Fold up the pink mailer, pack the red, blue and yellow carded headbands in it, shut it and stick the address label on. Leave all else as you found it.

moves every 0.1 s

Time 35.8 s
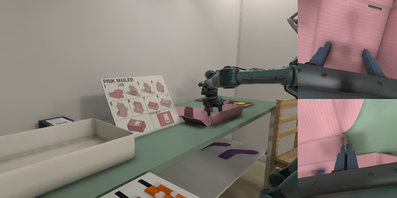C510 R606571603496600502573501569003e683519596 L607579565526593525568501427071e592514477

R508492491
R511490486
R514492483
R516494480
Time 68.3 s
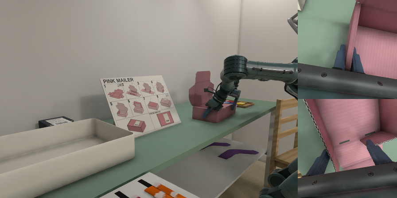C510 R629568580480598508427479566083e705517615 L584575545455583534565504576011e591502460

L498521498
hold
L497519499
L497519499
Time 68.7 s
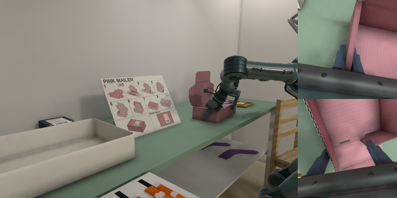C510 R629568580480598508427480566083e705517615 L584576545456583533565504576010e590503460

hold
hold
L497519499
L497521499
L497522499
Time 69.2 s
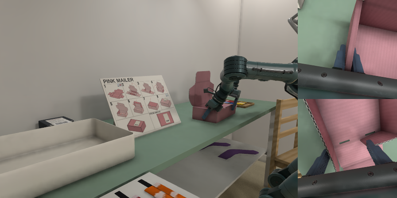C510 R629568580480598508427479566083e705517615 L584576545456584533565504576011e590503460

L497523499
L497523499499500502500
hold
hold
